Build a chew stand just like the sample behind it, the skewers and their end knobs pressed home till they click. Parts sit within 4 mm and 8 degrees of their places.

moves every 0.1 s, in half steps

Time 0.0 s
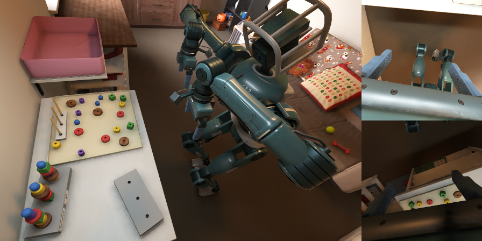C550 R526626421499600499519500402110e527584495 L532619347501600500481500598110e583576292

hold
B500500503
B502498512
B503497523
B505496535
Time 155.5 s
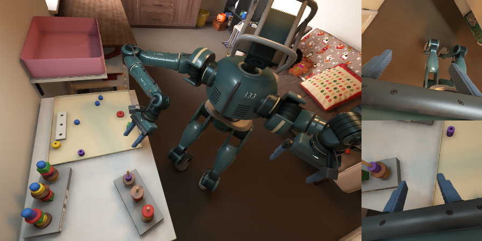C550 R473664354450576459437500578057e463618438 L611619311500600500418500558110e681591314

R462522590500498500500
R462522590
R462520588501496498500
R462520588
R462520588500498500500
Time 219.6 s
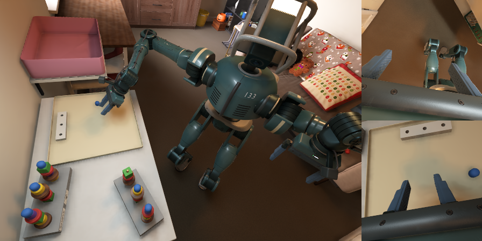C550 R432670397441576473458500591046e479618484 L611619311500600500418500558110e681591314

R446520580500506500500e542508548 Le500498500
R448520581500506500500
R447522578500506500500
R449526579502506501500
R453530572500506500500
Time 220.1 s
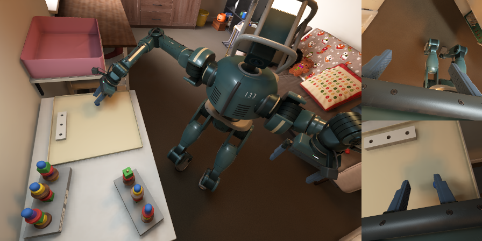C550 R417677419440577476463500593046e488619494 L611619311500600500418500558110e681591314

R469532548
R484532524
R495520509
hold
hold
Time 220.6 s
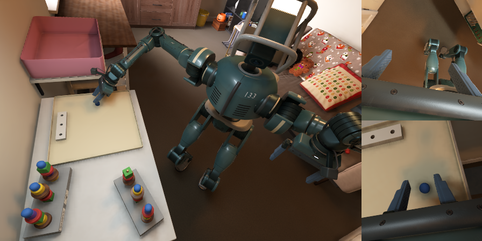C550 R414682425440577477464500593046e490619496 L611619311500600500418500558110e681591314

R501516498500500500490e499508497
R501532498
R500536500
R502532501
R502524501
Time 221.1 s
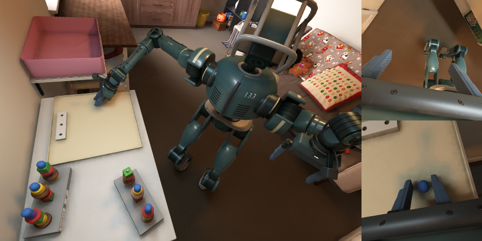C550 R414690424440576477464500593036e488619494 L611619311500600500418500558110e681591314

R500516500
R500508500
hold
hold
R500500500500500500464
hold
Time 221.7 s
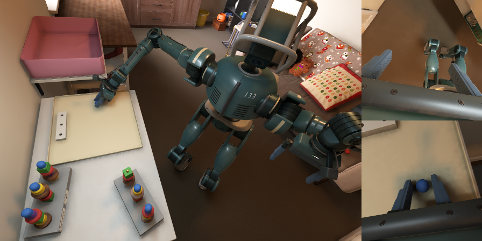C550 R414692424440576477464500593036e487619493 L611619311500600500418500558110e681591314

hold
hold
hold
hold
R500484500
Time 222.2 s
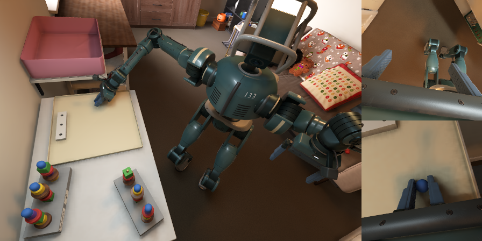C550 R414691424440577477464500593023e487619493 L611619311500600500418500558110e681591314

R500458500
R509440488
R522434465500498500500
R536442443502496501500e494506493
R549462427502494501500
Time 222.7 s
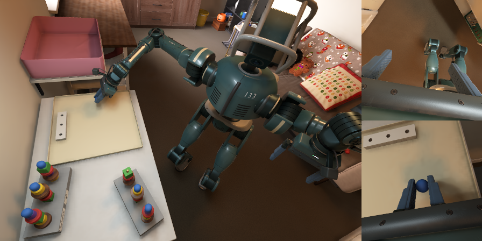C550 R420676415440576476462500592023e488619495 L611619311500600500418500558110e681591314

R553474415500494500500
R556480414500494500500
R558480415500494500500
R556480414498494499500
R556480414498494499500
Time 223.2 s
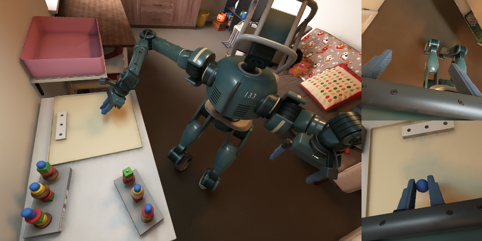C550 R436670392442576472457500590023e478618483 L611619311501600500418500558110e681591314

R556480414500494500500
R556478414500494500500
R558478415500492500500e461486417 Le498500499
R558478415500492500500
R555478416500494500500
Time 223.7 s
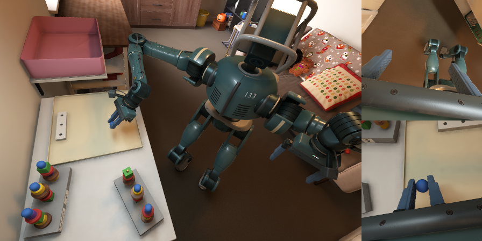C550 R453664368443576468451500587023e467615461 L611619311501600500418500558110e681591314

R555480416501494498500
R556480414500494500500
R556478414500494500500
R558478415500492500500e501478400
R556478414498492499500
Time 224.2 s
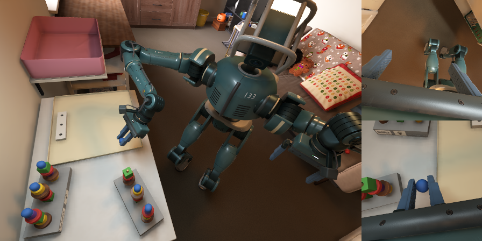C550 R469658344446576465446499584023e464611433 L611619311501600500418500558110e680592314

R556478414498494499500
R555478416500494500500
R555480416500494500500
R548482429500494500500
R535488447
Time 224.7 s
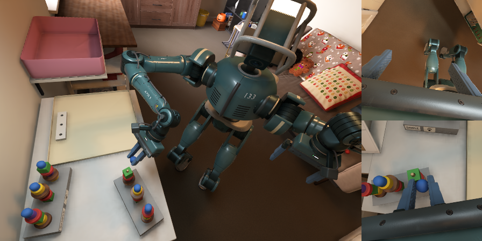C550 R483652323448577463442499581023e470608407 L611619311501600500418500558110e680592314

R520492469497496501500
R509496488
hold
hold
R483504489
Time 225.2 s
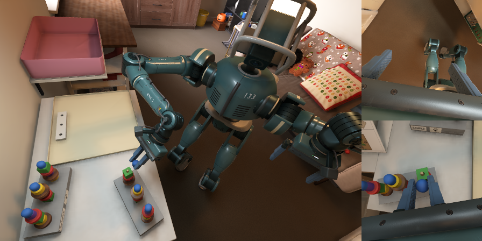C550 R485652320448576461440500580023e472607404 L611619311500600500418500558110e680592314

R469506480
R469508480
R476508484500500500500
R486508491
R497508497
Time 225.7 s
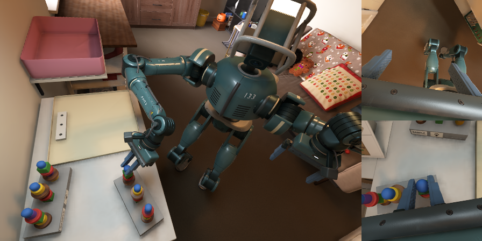C550 R478654315448576462441500581023e472609403 L611619311500600500418500558110e680592314

R500510500
R500514500
R500518500501500498500
R499520502
R499520502503500497500
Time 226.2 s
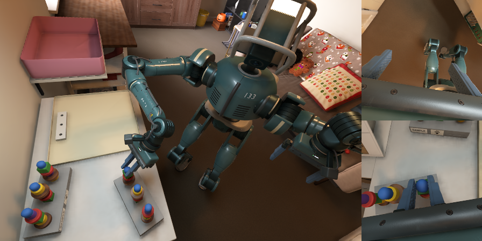C550 R478657315448576461441500580023e472611403 L611619311500600500418500558110e680592314

R499528502e502502494
R499530502
R499526502504500495500
hold
hold
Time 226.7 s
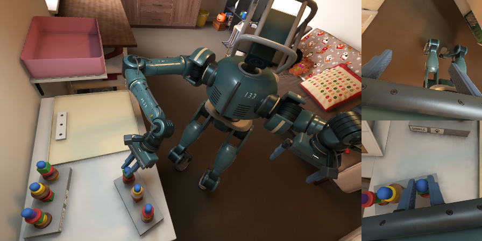C550 R479657315449577462441501581023e472610403 L611619311500600500418500558110e680591314

R499510502502500501500
R499498502501500503500
R498496499
hold
hold
hold
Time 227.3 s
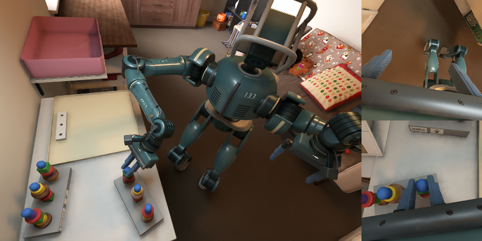C550 R479657315449577462441500581023e472610403 L611619311500600500418500558110e680591314

R499496502499500502517
hold
hold
hold
R504498501
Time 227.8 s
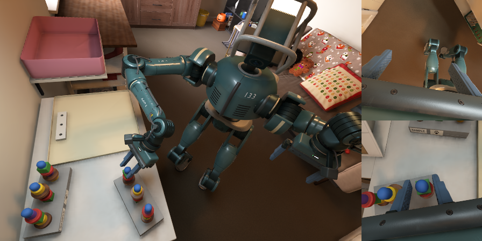C550 R478657315448576462441500581040e472609403 L611619311500600500418500558110e680591314

R514478509
R526458521
R535446537499492502500
R538444553496484505500
R535452565493476506500
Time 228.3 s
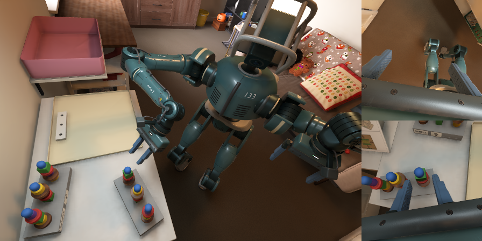C550 R487644325450574456434500575040e470604408 L611619311500600500418500558110e680591314

R530464567493472508500
R522474555493476506500
R516484538496484505500
R508492518499492502500
R502498505
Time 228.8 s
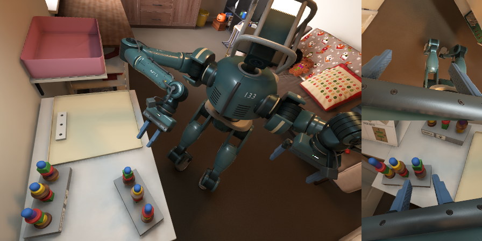C550 R491639336454570445423500564040e466603423 L611619311500600500418500558110e680591314

hold
R500502500500500500500
hold
hold
hold
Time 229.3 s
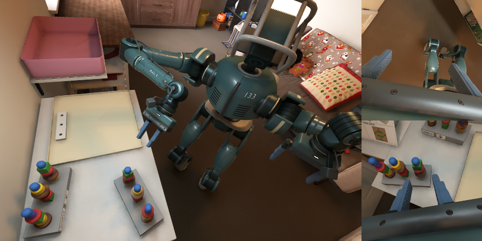C550 R491639336454570445423500563040e466603423 L611619311500600500418500558110e680591314

hold
hold
hold
hold
hold
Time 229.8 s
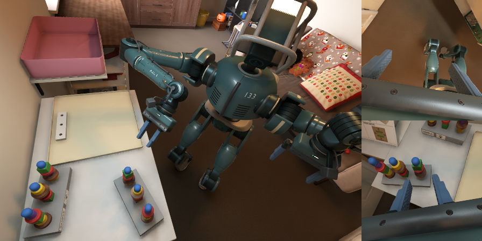C550 R491639336454570445423500564040e466603423 L611619311500600500418500558110e680591314

done
